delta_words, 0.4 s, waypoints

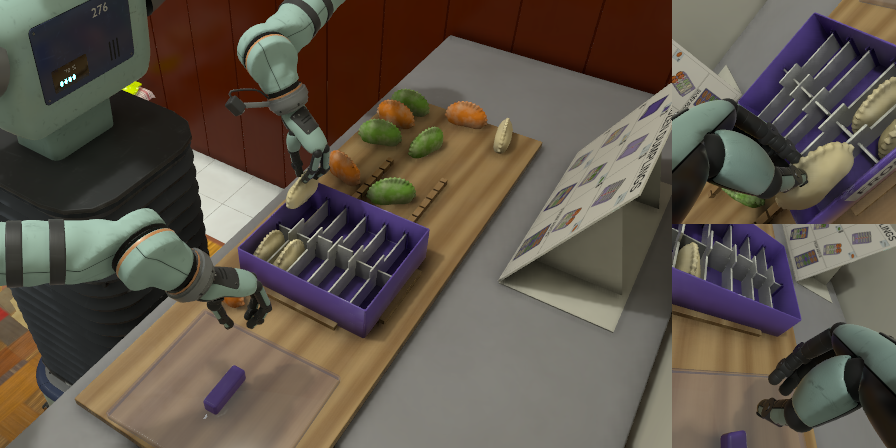R -123 715 576, 0 100 0, 94 0 33, 15, tips 13 26 105, 18 53 106, 3 53 105. L -46 701 870, -12 99 7, -83 -14 53, 2, tips 13 -32 105, 18 -46 106, 4 -47 105. Base. Camera 842, 1 68 73, 100 -1 0

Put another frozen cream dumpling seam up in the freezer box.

R right 0 open 1t500500500i500500500m500500500 L left 1 down 18 near 1 tipaway 3 ccw 1 tipright 1 close 2t501495498i500503499m499501499 B500500500
